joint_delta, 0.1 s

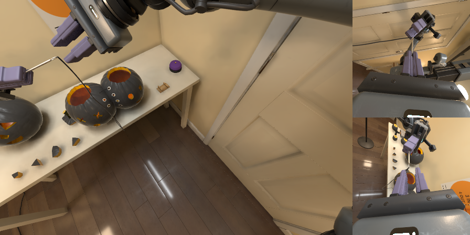R joints 131 23 -110 92 -11 33 -113, 505 133 460, 8 87 -49, 66 32 68, 22. L joints 80 71 -71 97 3 73 -6, 478 229 439, -16 -98 10, -29 14 95, 2. Torso joints 442. Base. Camera 222 -15 635, 45 -11 -89, -24 -97 0

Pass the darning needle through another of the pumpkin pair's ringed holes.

R500491515508472480566500 L500500500500500500500498 B500500500
